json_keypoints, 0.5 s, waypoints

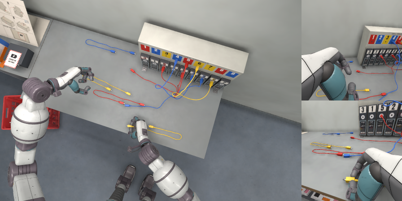R 450 195 4, -10 58 -81, 99 16 0, 0, tips 25 41 133, 28 70 135, 9 54 85. L 552 435 267, 6 -60 -80, -98 -19 7, 14, tips 24 -34 133, 26 -82 136, 9 -54 93. Base. Camera 463 57 1286, 14 7 -99, 43 -90 -1
{"right": {"points": [461.7, 124.6, 101.0, 439.9, 193.1, 4.3, 460.1, 196.5, 4.3], "thumb": [24.5, 41.4, 132.5], "index": [27.7, 70.1, 135.2], "middle": [8.6, 54.4, 84.6]}, "left": {"points": [544.9, 506.2, 363.6, 535.5, 431.4, 268.7, 568.4, 437.9, 266.2], "thumb": [24.2, -34.3, 133.4], "index": [26.0, -82.3, 135.6], "middle": [8.7, -54.4, 92.9]}, "base": [0.0, 0.0, 0.000]}

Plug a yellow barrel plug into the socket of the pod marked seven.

{"right": {"points": [461.9, 124.4, 127.9, 440.3, 193.0, 31.3, 460.5, 196.2, 31.3], "thumb": [24.5, 42.4, 132.5], "index": [27.7, 68.1, 134.2], "middle": [8.6, 54.4, 83.2]}, "left": {"points": [544.9, 506.1, 363.5, 535.5, 431.3, 268.6, 568.4, 437.9, 266.1], "thumb": [24.0, -33.7, 133.4], "index": [25.5, -82.4, 135.3], "middle": [8.7, -54.0, 92.1]}, "base": [-0.1, -0.1, 0.000]}
